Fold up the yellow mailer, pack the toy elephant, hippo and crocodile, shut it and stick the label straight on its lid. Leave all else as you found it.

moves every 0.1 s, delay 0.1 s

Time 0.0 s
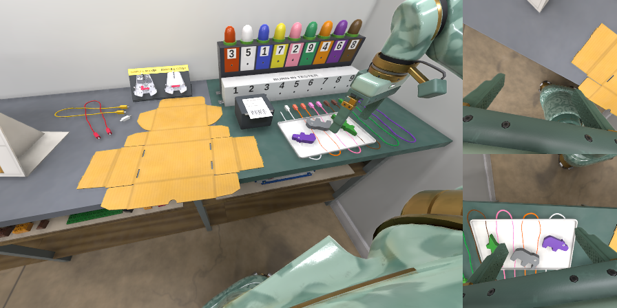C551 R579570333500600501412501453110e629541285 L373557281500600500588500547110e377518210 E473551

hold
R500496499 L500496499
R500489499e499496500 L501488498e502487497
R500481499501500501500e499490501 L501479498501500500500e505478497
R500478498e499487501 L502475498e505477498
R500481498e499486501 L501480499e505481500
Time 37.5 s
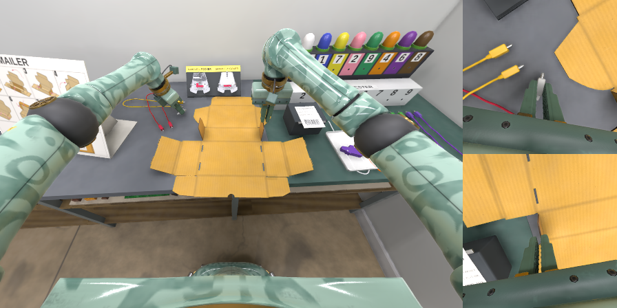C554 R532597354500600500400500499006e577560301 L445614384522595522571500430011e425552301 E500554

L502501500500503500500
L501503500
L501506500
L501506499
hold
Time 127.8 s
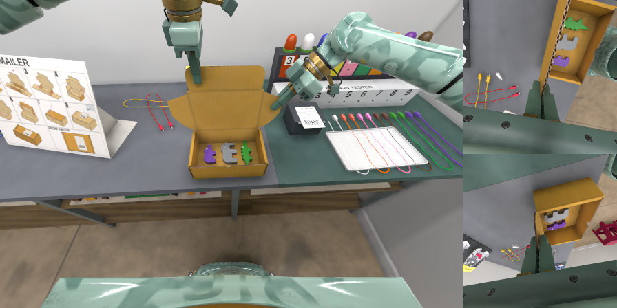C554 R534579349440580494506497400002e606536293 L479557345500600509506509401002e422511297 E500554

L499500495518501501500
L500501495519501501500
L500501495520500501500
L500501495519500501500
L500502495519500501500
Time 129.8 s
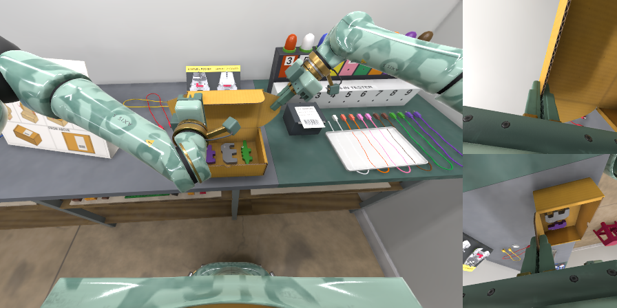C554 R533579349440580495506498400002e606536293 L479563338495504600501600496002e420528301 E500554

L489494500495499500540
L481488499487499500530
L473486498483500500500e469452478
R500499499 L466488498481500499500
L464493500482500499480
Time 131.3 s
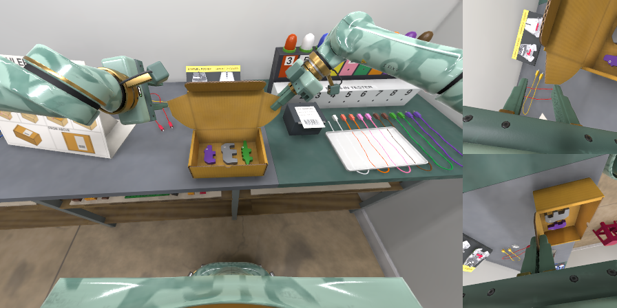C554 R534578349440580494506497400002e606536292 L456561336512560579512578439040e382512270 E500554

L494502498489504494500
L495502499489504495500
L496502499489503495500
L496502499490503495500
L496502500491503495500
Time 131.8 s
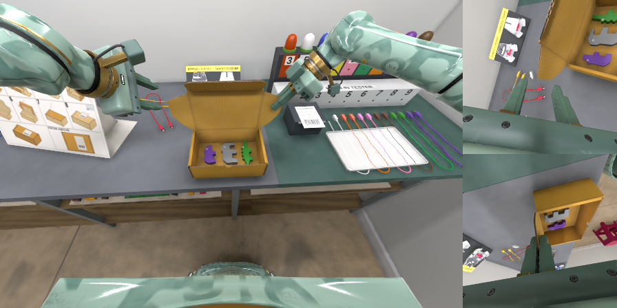C554 R534578349440580494506497400002e606536292 L453562335525573563515562423040e377513264 E500554

L496502500490503495500
L496502501490503495500
L497502502490504495500
L497501503490504495500
L497501503490503495500
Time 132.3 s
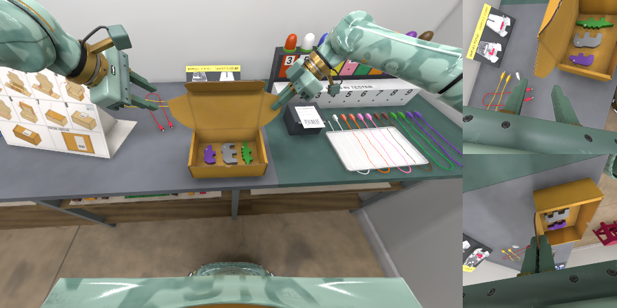C554 R534578349440580494506498400002e606536292 L451564336536581547515545412040e376515263 E500554

L497502504489503494500
L497502506488504494500
L498501507487504494500
L499501507487505493500
L499501507488504493500
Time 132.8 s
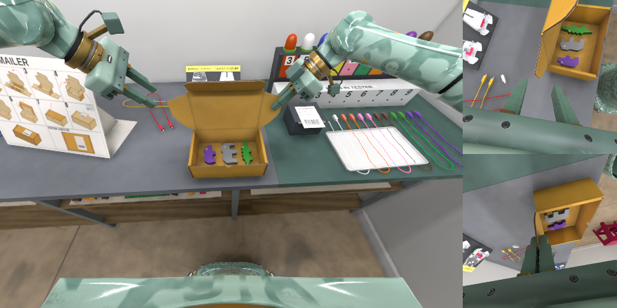C554 R534578349440580495506498400002e607536292 L449565339548584526513522403040e379517268 E500554

L499500506489503494500e510499512
L500500504491503496500e509499511
L500501502494502497500
L500501501497501498500
hold
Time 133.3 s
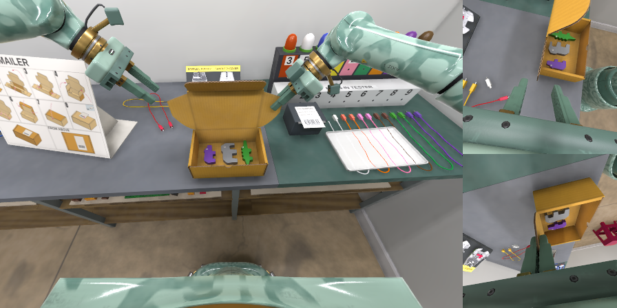C554 R534578349440580495506498400002e606536292 L449566342558581507508503400040e383519274 E500554

hold
L501500500497501499500
L502502501495502498500
L507510502e505511509
L512518502499500499500e503519509
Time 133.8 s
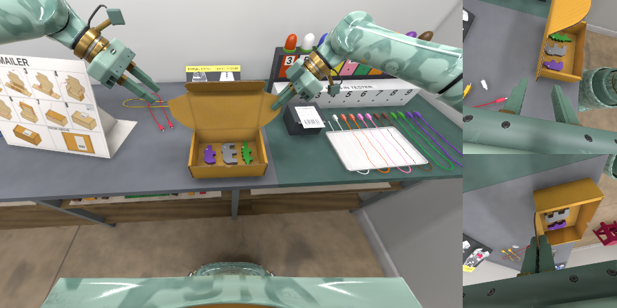C554 R534578349440580495506498400002e606536292 L449566343560580502506498400040e385519277 E500554

L516523501e504519509
L518523500
L516519499
L511514499
L505507500
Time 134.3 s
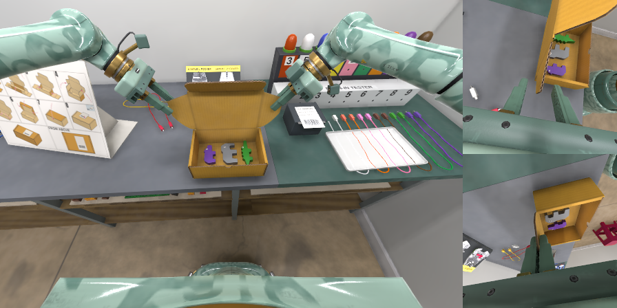C554 R534579349440580494506497400002e606536292 L457578344560580501506497400040e387528281 E500554

hold
L500500499
L500499499500500500460
hold
L500499499
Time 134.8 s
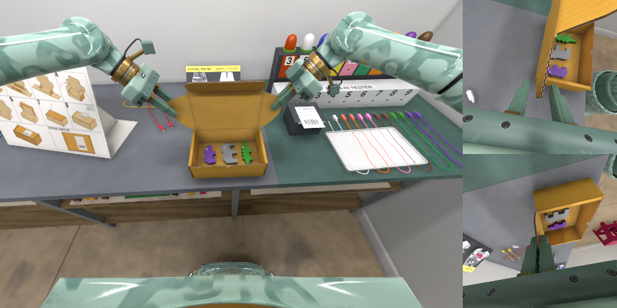C554 R534579349440580494506497400002e606536292 L459580344560580501506497400017e388529282 E500554

hold
hold
hold
R502499497501506500500 L503499498500494500500
R503499495501512500500 L506499495501488500500
R502499492502515500500 L506499492502485500500
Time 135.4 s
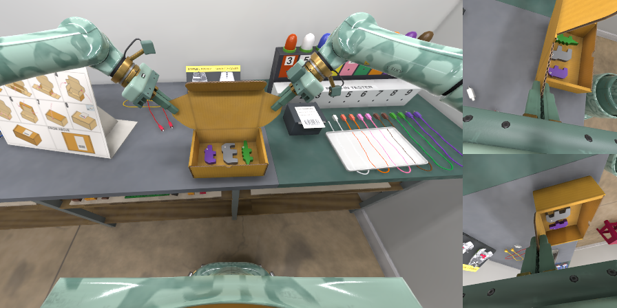C554 R535579348440580499499498400002e608536291 L460580343560580506512498401002e387528281 E500554

R499499491502517500500 L504500492502483500500
R498500491502518500500 L503500492502482500500
R497500491502518500500 L503500491502482500500
R497500491502519500500 L504500492502482500500e495487491
R497500491502519500500e508490491 L504500492502482500500e497485494
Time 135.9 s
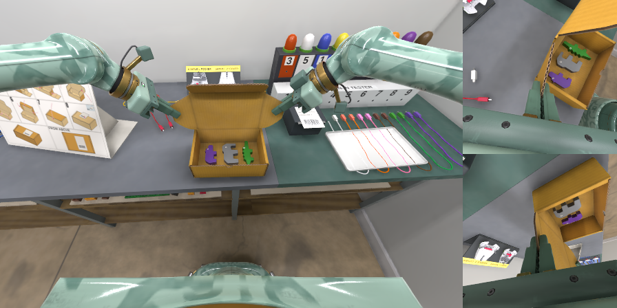C554 R535579344443579522467502406002e617534284 L461580339554579528543502410002e381525274 E500554

R496500492503518501500e505489493 L504501492502482500500e500486496
R496501492503518501500 L504501492503482500500
R496502491503518501500 L505502492503482500500
R496502492503518501500 L506502492503482499500
R495502492504518501500 L506502493503482499500
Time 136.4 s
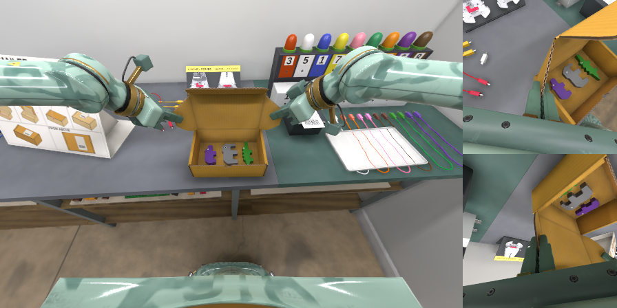C554 R533579340453576545437506423002e620530280 L463580335542576550572506431002e381519272 E500554

R495503492504518501500 L505503493503482499500
R494503493504518502500 L506503493504482499500
R494504493504518502500 L506503494504482498500
R495504493505517503500 L506504494505483498500
R495505494506516503500 L506504494506484498500
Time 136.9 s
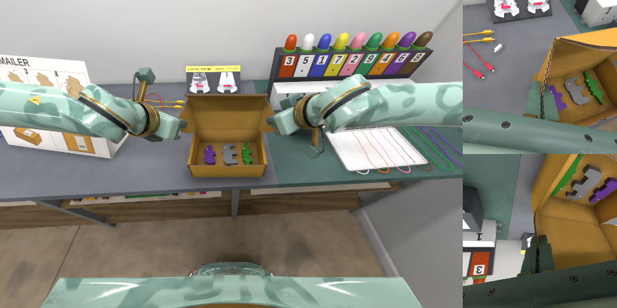C554 R530580336469570565414508450002e617531284 L466581332524569568591507460002e385520278 E500554

R494505494506516504500 L506504494506484497500
R494506494506517504500 L506505495506483497500e530503525
R494507494507516505500 L506505495507484497500
R495507494508514506500 L505506495508485497500
R495508493509514506500e475518515 L505507494509486496500e530523521
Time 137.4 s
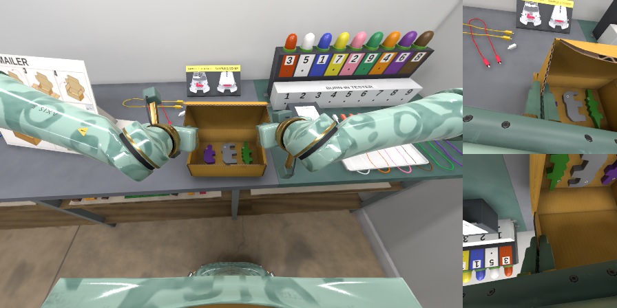C554 R527581332487557581402506480002e606537293 L470583328505557582599504491002e399523290 E500554

R495509493510513506500 L505508495511487496500e525536517
R496510494511510506500 L504508495512490497500e518546511
R497510494511507506500e488542499 L504508495513493497500e508563501
R497512493513505505500e493553492 L503510495514494497500e500581488
R497513493515504505500e494553486 L502512495516495498500e499579479
